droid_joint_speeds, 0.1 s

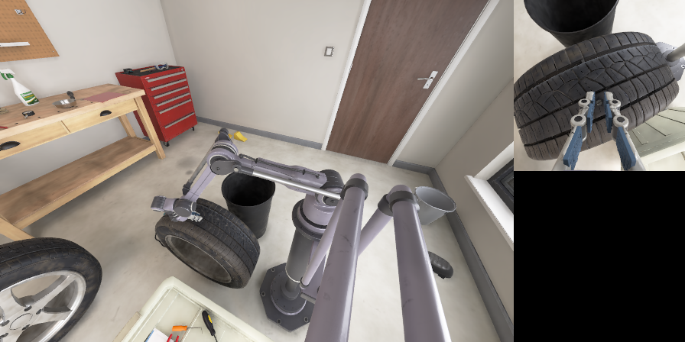R joints -19 74 144 -25 105 -49, 514 81 684, -10 -46 -88, -92 39 -10, 14. Camera 37 403 1396, 33 -69 -64, -90 -43 0

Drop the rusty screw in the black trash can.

[0.00, 0.00, 0.00, 0.00, 0.00, 0.00, 1.00]
